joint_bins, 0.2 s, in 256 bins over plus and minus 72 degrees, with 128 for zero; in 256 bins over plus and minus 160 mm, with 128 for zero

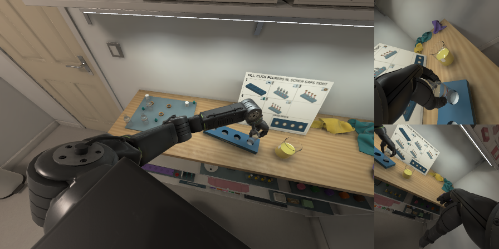R joints -65 59 93 126 91 -81 6, 309 -478 1173, 0 0 -100, 100 0 0, 81, tips 13 -10 103, 18 89 104, 3 90 105, -11 90 102, -24 88 86. L joints 53 6 -55 68 49 -62 -7, 591 -67 945, 0 0 -100, -60 80 0, 29, tips 13 -18 105, 20 -59 105, 5 -59 105, -9 -36 47, -19 -36 43. Torso joints 809. Base. Head 32 52. Camera 117 38 1473, 52 33 -78, 53 -85 0

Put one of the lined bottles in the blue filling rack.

128 128 128 128 128 128 128 255 128 128 128 128 128 128 128 128 128 128 128 128 128 128 128 127 129 128 129 127 130 128 46 128 128 128 128 128 128 128 128 128 128 128 128 128 128 128 128 128 128 128 128 128
